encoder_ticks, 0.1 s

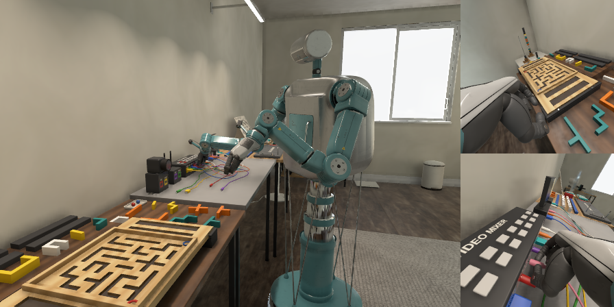R joints 28 20 18 69 -30 -85 114, 456 -601 36, 37 -24 -90, -63 -78 -4, 0, tips 13 36 106, 18 56 110, 6 45 62. L joints 30 20 -20 116 0 -98 77, 538 240 190, 33 -28 -90, -65 -76 0, 10, tips 17 -29 106, 17 -65 108, 7 -44 74. Torso joints 351. Base. Camera 845 1175 436, -31 -93 -18, -95 32 0
2366,2272,2253,2835,1709,1083,3347,0,13,36,106,18,56,110,6,45,62,2393,2279,1826,3366,2046,927,2929,10,17,-29,106,17,-65,108,7,-44,74,351,0,0,2048

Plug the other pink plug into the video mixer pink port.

2385,2280,2251,2797,1714,1112,3350,0,21,60,88,25,31,87,6,45,62,2398,2276,1821,3359,2043,927,2929,10,17,-30,106,17,-64,108,7,-44,74,351,0,0,2048
